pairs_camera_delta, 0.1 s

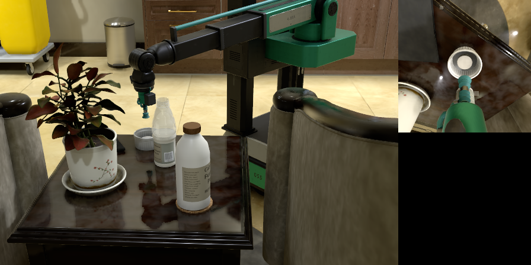R -175 -51 1628, 2 91 42, 75 -29 59, 40. Camera 1202, -2 -91 -42

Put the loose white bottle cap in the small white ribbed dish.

position x=-1 y=-27 z=-12
